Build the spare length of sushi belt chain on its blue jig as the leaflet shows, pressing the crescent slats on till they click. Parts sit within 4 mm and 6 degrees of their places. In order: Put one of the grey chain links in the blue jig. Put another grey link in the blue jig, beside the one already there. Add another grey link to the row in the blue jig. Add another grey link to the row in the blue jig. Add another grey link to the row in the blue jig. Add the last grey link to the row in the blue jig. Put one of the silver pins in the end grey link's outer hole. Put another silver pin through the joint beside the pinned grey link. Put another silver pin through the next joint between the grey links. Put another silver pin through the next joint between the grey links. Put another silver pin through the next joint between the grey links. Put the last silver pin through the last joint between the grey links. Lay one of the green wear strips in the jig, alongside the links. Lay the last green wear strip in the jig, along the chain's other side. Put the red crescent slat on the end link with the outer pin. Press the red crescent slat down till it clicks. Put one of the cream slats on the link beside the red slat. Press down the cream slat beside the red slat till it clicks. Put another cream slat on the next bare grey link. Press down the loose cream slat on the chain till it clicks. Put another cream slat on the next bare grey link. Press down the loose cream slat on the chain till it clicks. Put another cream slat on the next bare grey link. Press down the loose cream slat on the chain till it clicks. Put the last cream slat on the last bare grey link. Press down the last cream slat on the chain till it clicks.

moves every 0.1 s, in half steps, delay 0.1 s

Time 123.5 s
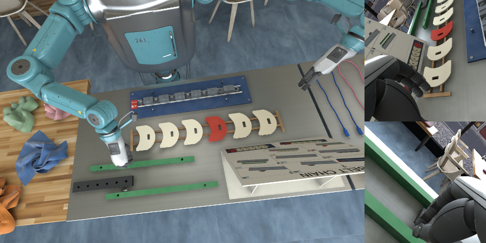C567 R433662278500600500510500400000t515541624i517552625m506544568e367605338 L603645344500600500575500566056t515489624i521418626m504417625e588604417

hold
hold
R487502487496498500500
R471508467492498499500
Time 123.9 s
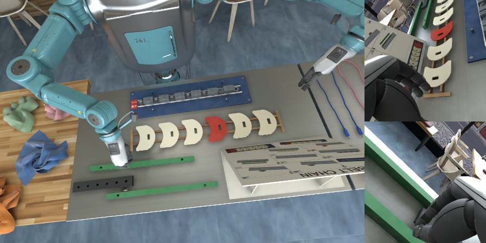C567 R432662277500600499510499401000t515541623i517552625m506544568e366605338 L603645344500600500575500566056t515489624i521418626m504417625e588604417

R451514445488496499500
R434516429484494498500
R425518419480494498500
R422520414480494498500
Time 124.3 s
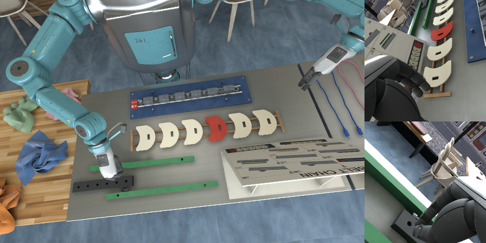C567 R420666263501599488513488402000t515541623i517552625m506544568e361609341 L603645344500600500575500566056t515489624i521418626m504417625e588604417

R424518414478492498500e491514505
R424518414478492498500
R433526425480494500500
R447538441484496500500
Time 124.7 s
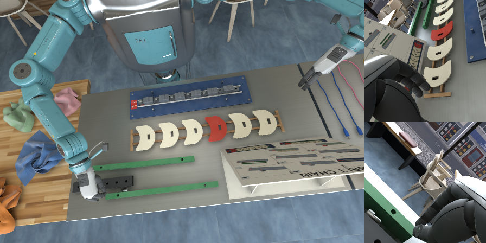C567 R404670245502597475518475405000t515541623i517552625m506544568e362613341 L603645344500600500575500566056t515489624i521418626m504417625e588604417

R469544465
R489544485t500503499
R500534502498500500500
R501520512
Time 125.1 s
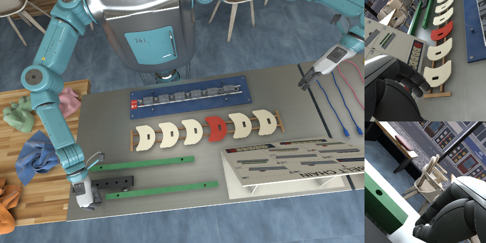C567 R401679241503596471519471406000t515541623i517552625m506544568e366618341 L603645344500600500575500566056t515489624i521418626m504417625e588604417

R498508518
R498504520
R498502520
R498502520
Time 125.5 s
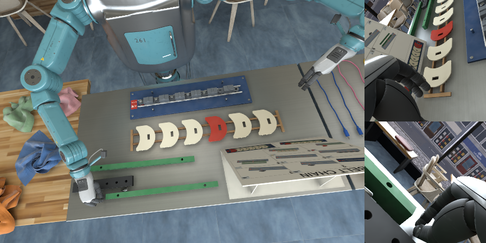C567 R400680244503595470519470406000t515541623i517552625m506544568e362619342 L603645344500600500575500566056t515489624i521418626m504417625e588604417

R498502520
R498502520
R498502516
R499502508t501501499i501497499
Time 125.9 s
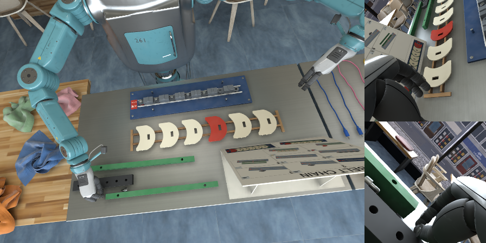C567 R400679248503596470519471406000t515542623i517553626m506544568e357620345 L603645344500600500575500566056t515489624i521418626m504417625e588604417

hold
hold
R500478500t501502500i501496499m500500499e496482496
R502456498498496502500t500498500i500500499m500500501
R512450499493478505500t500488501i499512501m500500503
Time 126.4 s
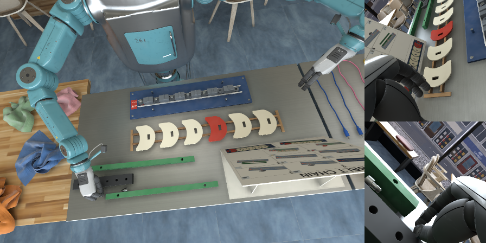C567 R400677248503596470520471406000t515541623i518552625m506544568e356617345 L603645344500600500575500566056t515489624i521418626m504417625e588604417

R524462504489458513500t500479501i498522501m500500506
R529478507486446519500t500479501i498521501m500500505
R533492511486442521500t500487500m500500502
R525498508489454515500m500500501e515448487
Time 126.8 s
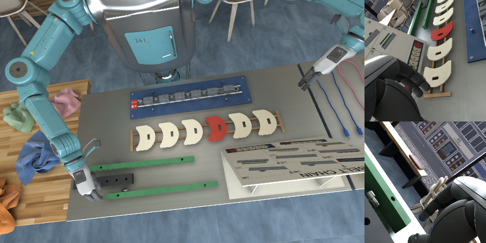C567 R405670249503593464550467420023t515521624i516573626m506544574e355609344 L603645344500600500575500566056t515489624i521418626m504417625e588604417

R516498505491470511500t500499500e517454488
R512498505493480509500i500500499
R512500505493480509500
R512500503495478508500t500501500
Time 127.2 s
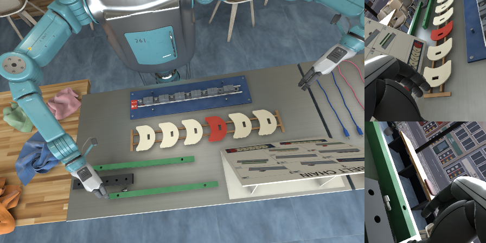C567 R408669250503591458569467435027t515518624i516575626m506544574e357604342 L603645344500600500575500566056t515489624i521418626m504417625e588604417

R514502505495474512500
R519500510488460519500i500499500
R529498511483448527500
R533502513481442530500
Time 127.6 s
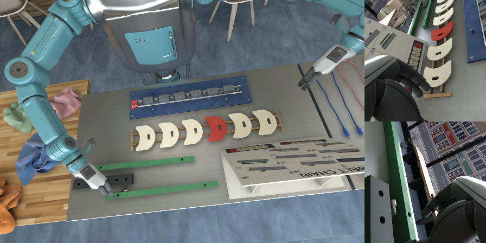C567 R412669252504588453585472455026t515519624i516575625m506544574e357616344 L603645344500600500575500566056t515489624i521418626m504417625e588604417

R535502511481442532500
R531506511483446533500
R527512511485454529500e529500487
R521524508488466523500
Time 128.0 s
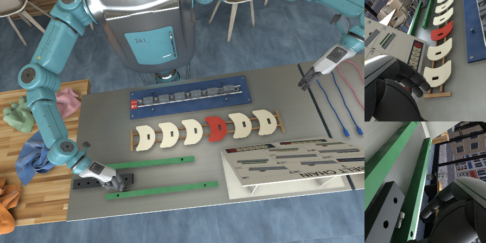C567 R418670253505583445599488491025t515519624i516575625m506544574e361619342 L603645344500600500575500566056t515489624i521418626m504417625e588604417

R514528503491478515500
R506520503495490508500
hold
hold
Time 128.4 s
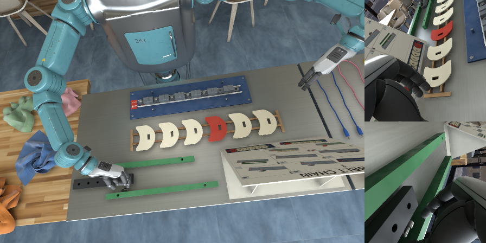C567 R422674255506580440600500510025t515519624i516575625m506544574e365620341 L603645344500600500575500566056t515489624i521418626m504417625e588604417

hold
R501508494502498500500
R503516488504498502500t500503500i500497500
R505520488t501514497i501486497m500500498
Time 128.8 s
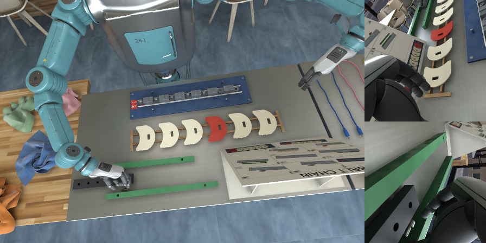C567 R422676253506581441599500510025t515519624i516574625m506544574e368621340 L603645344500600500575500566056t515489624i521418626m504417625e588604417

R505518490502500502500t500501500i500499500m500500501
R503516494t501512498i501489498m500500499
R500514496t499496501i499505501m500500501
R500510498i499504501
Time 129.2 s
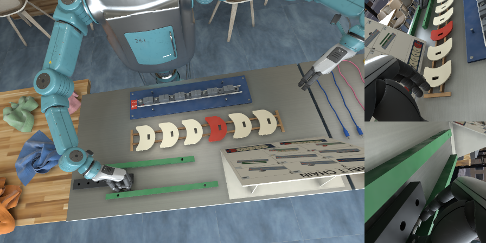C567 R422679252505581442599501511011t516528623i516565624m506544573e372622339 L603645344500600500575500566056t515489624i521418626m504417625e588604417

hold
Rt500496501
hold
hold
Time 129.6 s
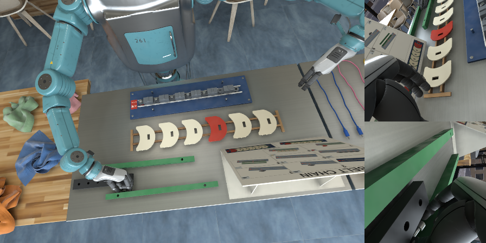C567 R422680252505581442599501510020t515522624i515571626m506544574e373623339 L603645344500600500575500566056t515489624i521418626m504417625e588604417

Rt500502500i500498500
Rt500506500i500495500
Ri500494500
Rt500505500i500494500
Rt500505500i500494500
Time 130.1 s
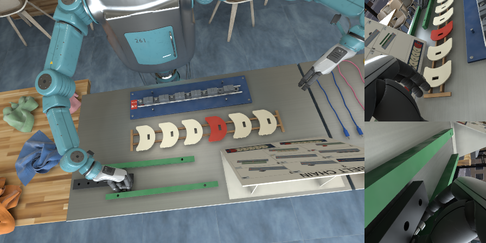C567 R422680252505581442599501510013t516527625i515566626m506544574e373623339 L603645344500600500575500566056t515489624i521418626m504417625e588604417

Rt500505500i500496500
Rt500503499i501496499
Rt500506498i501493498m500500497
Rt500505498i501494498
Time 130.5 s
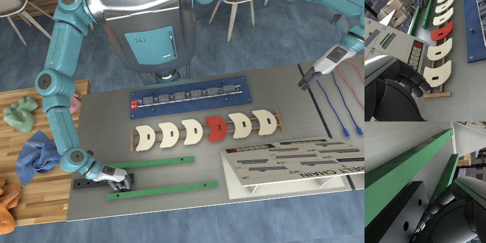C567 R422680252505581442599501510010t515528625i515564626m506544574e373623339 L603645344500600500575500566056t515489624i521418626m504417625e588604417

R500494500m500500497
R500488504m500500497
R497480506t500503500m500500497
R497472510i500499500
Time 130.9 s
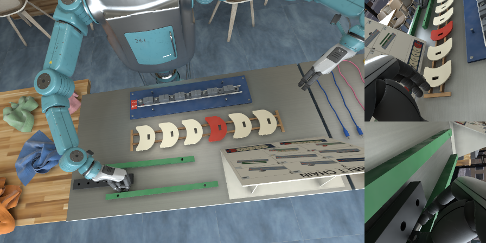C567 R422678252505581442599501510004t516533623i516559624m507544570e371622340 L603645344500600500575500566056t515489624i521418626m504417625e588604417

R499468512t500497501i499503501m500500505
R499470512t500502501i500500501
R499480508t500503501i500498501
Rt500505500
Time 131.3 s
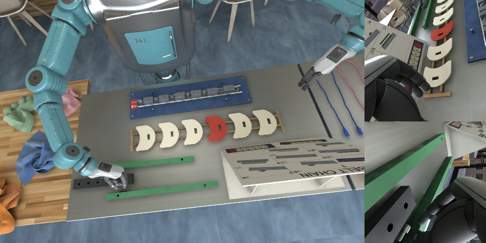C567 R422672255505581442599501510004t515533624i516560625m507544573e366619340 L603645344500600500575500566056t515489624i521418626m504417625e588604417

R500498500t500505500i500496500
Rt500505500i501495500
Rt500505500i501495500
R498502500500500498500t500493500i499507500
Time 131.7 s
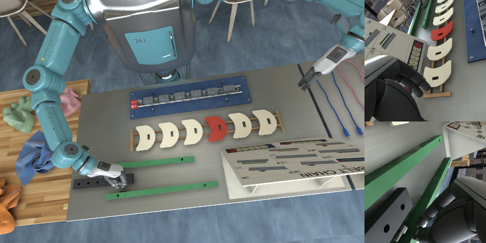C567 R422671255505581442599501510000t516539625i517555626m507544574e366618340 L603645344500600500575500566056t515489624i521418626m504417625e588604417

R496506498500500496500t499486500i498514500
R492508497501500494500t500481500i499519500
R492508497501498494500t500485500i500515500
R492510495501498494500i500509500
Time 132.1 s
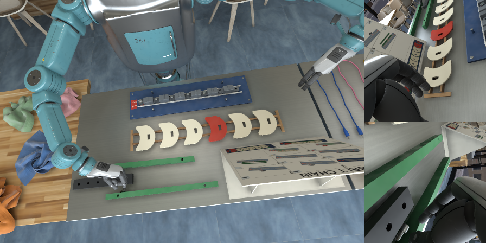C567 R421672254508581442599498511017t515524625i515569626m507544574e366620341 L603645344500600500575500566056t515489624i521418626m504417625e588604417

R494510495501500494500
R496512496501500494500
R498514496
R498518496
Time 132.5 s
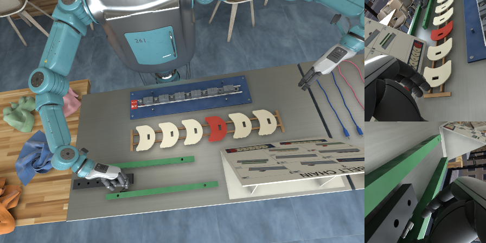C567 R420675253512581443599494511026t515519625i515575626m507544574e368623341 L603645344500600500575500566056t515489624i521418626m504417625e588604417

R498518496
R500516496
R500516498
R500512502
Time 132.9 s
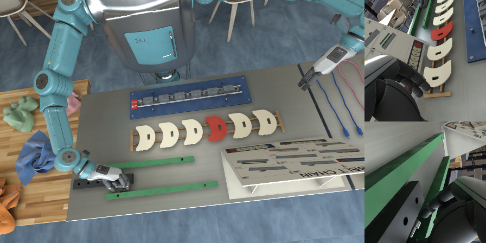C567 R420678253512581443599494511026t515518625i515575626m507544574e370625341 L603645344500600500575500566056t515489624i521418626m504417625e588604417

R499506510
R498502516
R496502518
R499502510
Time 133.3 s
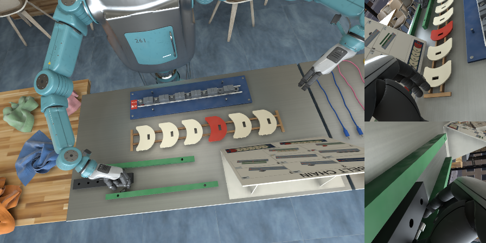C567 R420679254512581443599494511026t515519625i515575626m507544574e368625342 L603645344500600500575500566056t515489624i521418626m504417625e588604417

R504500498
R507500487
R510500479
R510500481
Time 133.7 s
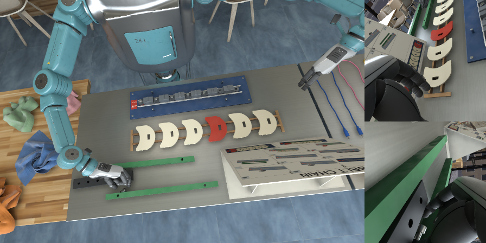C567 R420680254512581443599494511026t515518625i515575626m507544574e370626341 L603645344500600500575500566056t515489624i521418626m504417625e588604417

R513500489
R513500495
R514500499
R514500499
